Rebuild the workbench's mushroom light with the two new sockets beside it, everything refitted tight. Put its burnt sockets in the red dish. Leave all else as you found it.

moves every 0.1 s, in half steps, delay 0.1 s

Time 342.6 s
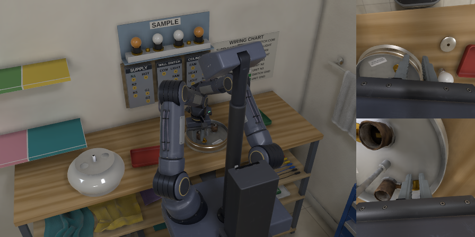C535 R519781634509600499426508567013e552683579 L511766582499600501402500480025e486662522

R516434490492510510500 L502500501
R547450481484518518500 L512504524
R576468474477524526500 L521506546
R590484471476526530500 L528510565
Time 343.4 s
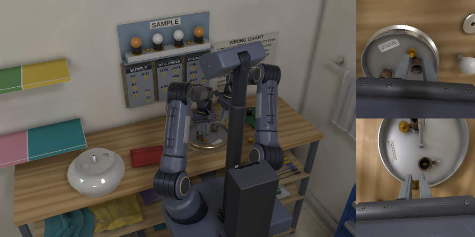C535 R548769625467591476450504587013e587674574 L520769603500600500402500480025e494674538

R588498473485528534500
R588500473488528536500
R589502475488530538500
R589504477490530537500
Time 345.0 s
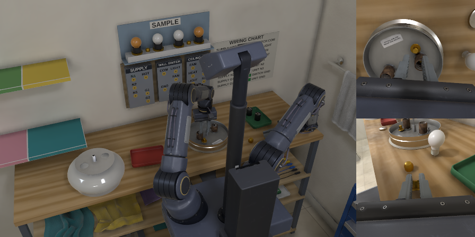C535 R597783613407536506506500600013e631697571 L520769604500600500402500480025e494674539

hold
R498496499
R498494499
R498496499
hold
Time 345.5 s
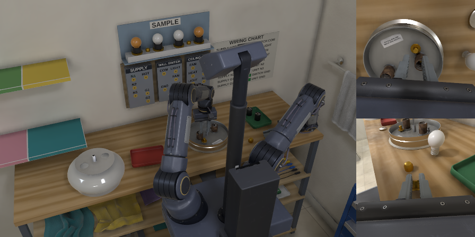C535 R597783614407536506506500600013e630697570 L520769604500600500402500480025e494674539

hold
hold
R500504498
R500510498
R499512496
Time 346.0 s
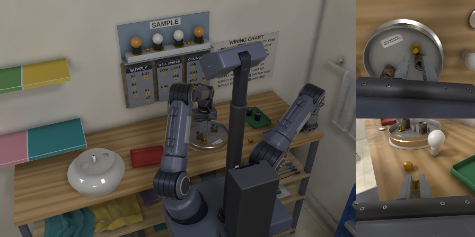C535 R597784614407536505506500600013e631698571 L520769604500600500402500480025e494674539

R499510496
R503506497
R508502498
R512504497
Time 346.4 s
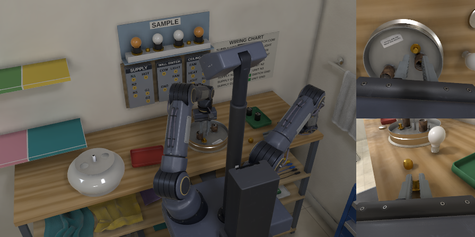C535 R598786614407536505506500600013e631700571 L520769604500600500402500480025e494674539

R512504497
hold
R501502498
hold
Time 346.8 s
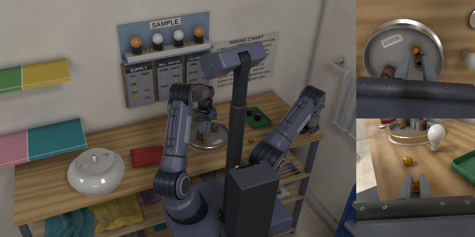C535 R599786613407536505506500600013e632700571 L520770604500600500402500480025e494674539

hold
R500498498500500500500
hold
hold
hold
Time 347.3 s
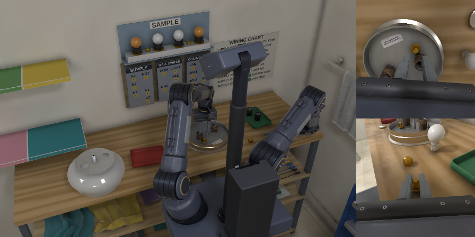C535 R600786614407536505506500600013e632700571 L520769604500600500402500480025e494674539

R498498499500500500515
hold
hold
hold
hold
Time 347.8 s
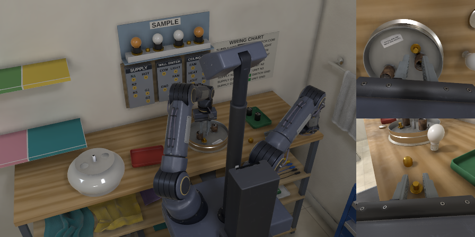C535 R599786614407535505506500600028e632701571 L520769604500600500402500480025e494674539

hold
R501488496
R507466496501500498500
R507450496501492494500
R500444492502466481500
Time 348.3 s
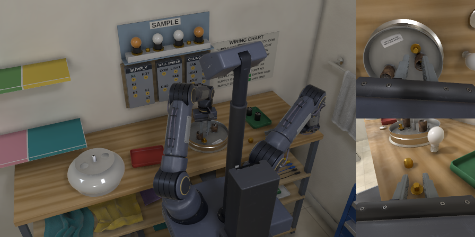C535 R601782613407537505505500600028e630696570 L520769604500600500402500480025e494674539

R487450489503440470500 L500498498
R471460490509422461500
R461474491517414459500
R458482496523410460500
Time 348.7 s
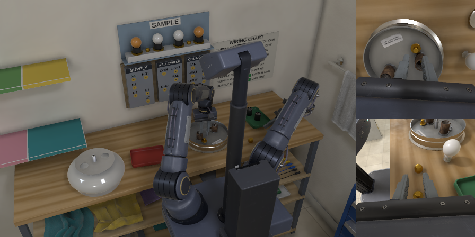C535 R597772612425558467459499591028e617688574 L520769604500600500402500480025e494674539

R459488501529412464500
R457490508536410471500
R453492511540410476500
R452494513543410484500
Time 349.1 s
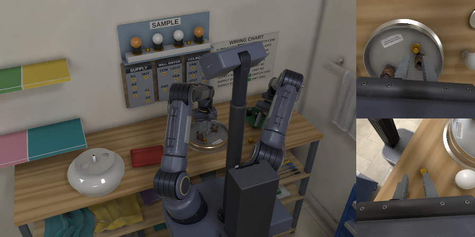C535 R587770613473582449411499545028e602680575 L520769604500600500402500480025e494674539

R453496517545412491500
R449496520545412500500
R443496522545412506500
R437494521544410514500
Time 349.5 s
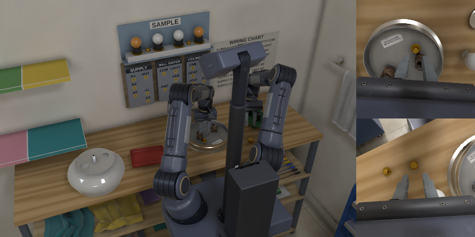C535 R577770618505596474402499479028e596671569 L520769604500600500402500480025e494674539

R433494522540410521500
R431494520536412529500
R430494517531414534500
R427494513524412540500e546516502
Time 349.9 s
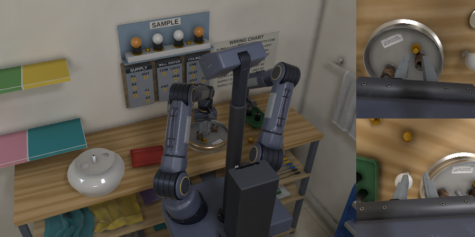C535 R562769623494600504437499422028e600668563 L520769604500600500402500480025e494674539

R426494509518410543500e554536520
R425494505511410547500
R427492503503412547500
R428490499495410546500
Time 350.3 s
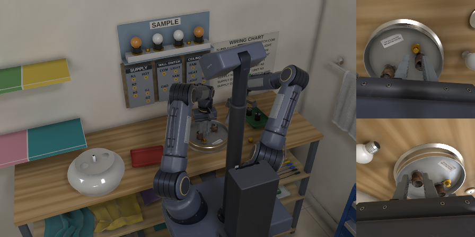C535 R546768625460592499500499400028e611679571 L520769604500600500402500480025e494674539

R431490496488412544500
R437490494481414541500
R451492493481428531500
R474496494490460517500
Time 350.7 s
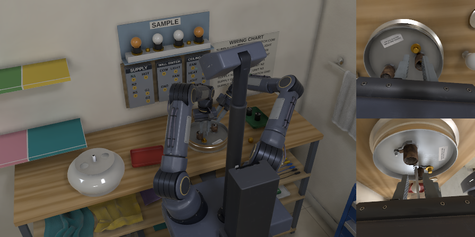C535 R532766625446573458561499421028e606703590 L520769604500600500402500480025e494674539

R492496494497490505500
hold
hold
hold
